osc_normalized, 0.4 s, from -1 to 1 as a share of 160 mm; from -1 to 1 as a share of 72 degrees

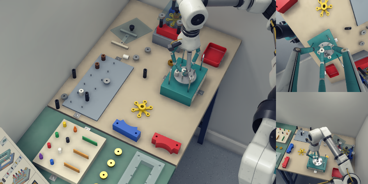R 432 -267 123, -1 1 -100, 57 -82 -1, 12, tips 0 -13 199, 11 6 198, -10 6 198. Base. Camera 48 793 1439, 29 -53 -80, -85 -52 4

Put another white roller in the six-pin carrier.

[0.002, -0.004, -0.076, 0.002, 0.002, 0.007, 1.00, 0.000, 0.000, 0.000, 0.000, 0.000, 0.000, 0.000, 0.000, 0.000, 0.000, 0.000, 0.000]
